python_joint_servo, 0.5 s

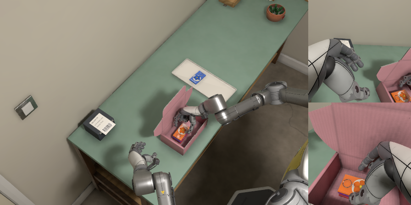R joints 38 28 -55 107 21 -65 84, 627 25 80, -3 50 -87, 100 0 -3, 37, tips 13 13 134, 17 85 136, 7 48 68, -11 46 61. L joints 30 72 -35 115 78 -33 59, 642 270 218, 0 -74 -67, -100 -1 0, 48, tips 13 -19 134, 25 -83 135, 6 -83 135, -11 -84 131. Torso joints 754. Base. Camera 228 713 1500, 35 -43 -83, -79 -61 -3
right.servo_j([0.666, 0.486, -0.963, 1.873, 0.366, -1.130, 1.471])
right.gripper.move(0.037)
right.move_thumb(0.013, 0.013, 0.134)
right.move_index(0.017, 0.085, 0.136)
right.move_middle(0.007, 0.048, 0.068)
right.move_ring(-0.011, 0.046, 0.061)
left.servo_j([0.526, 1.260, -0.616, 2.005, 1.357, -0.572, 1.026])
left.gripper.move(0.048)
left.move_thumb(0.013, -0.019, 0.134)
left.move_index(0.025, -0.083, 0.135)
left.move_middle(0.006, -0.083, 0.135)
left.move_ring(-0.011, -0.084, 0.131)
torso.move(0.754)
base.move(0.000, 0.000, 0.000)

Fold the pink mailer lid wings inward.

right.servo_j([0.748, 0.540, -0.930, 2.003, 0.462, -1.275, 1.497])
right.gripper.move(0.036)
right.move_thumb(0.013, 0.015, 0.134)
right.move_index(0.016, 0.086, 0.136)
right.move_middle(0.007, 0.047, 0.079)
right.move_ring(-0.011, 0.043, 0.071)
